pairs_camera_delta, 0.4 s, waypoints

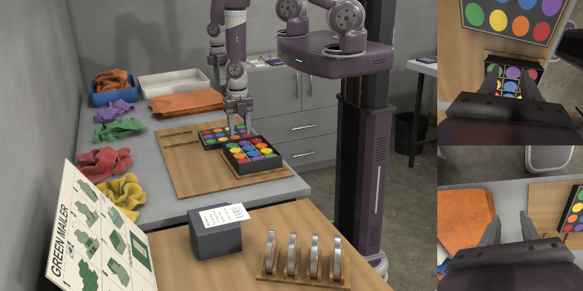R 8 -278 1809, 8 91 40, 36 34 -87, 42. L 72 -51 1447, 7 91 41, 97 -16 18, 46. Base. Camera 634, -8 -91 -40

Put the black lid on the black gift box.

R: position x=+0 y=+0 z=+0 | L: position x=-46 y=-41 z=+125 rotation rx=+0.7 ry=+1.6 rz=+0.3
